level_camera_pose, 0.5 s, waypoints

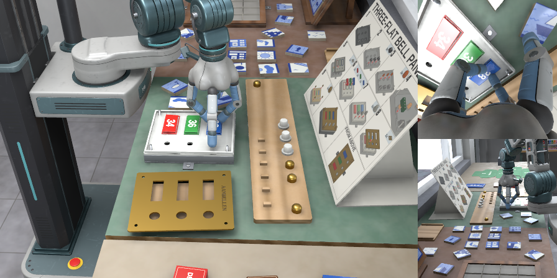R -6 680 1012, 0 100 0, 100 0 -6, 12, tips 0 -14 155, 97 0 156, 0 16 156, -97 0 156. Base. Camera 725, -2 59 80, 100 3 0
R498670503500600500600500494012t500500500i500500500m500500500r500500500 B500500500

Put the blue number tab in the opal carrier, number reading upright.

R498670503500600500600500494028t500490502i523500486m500509502r476500484
